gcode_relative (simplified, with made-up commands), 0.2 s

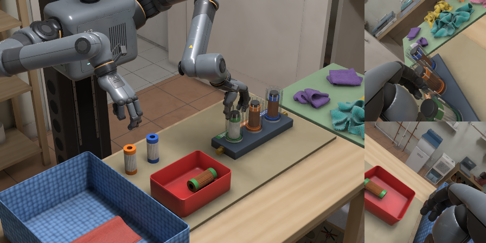R 536 -211 1077, 0 0 -100, 100 0 0, 49, tips 17 14 123, 26 79 125, 6 80 125, -13 40 67. L 599 158 983, -1 0 -100, 13 -99 0, 51, tips 17 -13 124, 27 -80 125, 6 -81 125, -13 -41 64. Base. Camera 1738 -1019 1990, -64 54 -54, 65 76 -1

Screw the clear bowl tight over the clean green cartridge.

T2 G91 G1 X-0.8 Y0.0 Z-0.4 A0.2 B0.2 C-23.1 S35.5
T2 M100 (index) 0.0 2.2 -0.3
T2 M100 (middle) 0.0 1.9 -0.9
T2 M100 (ring) -0.1 -0.1 -2.4
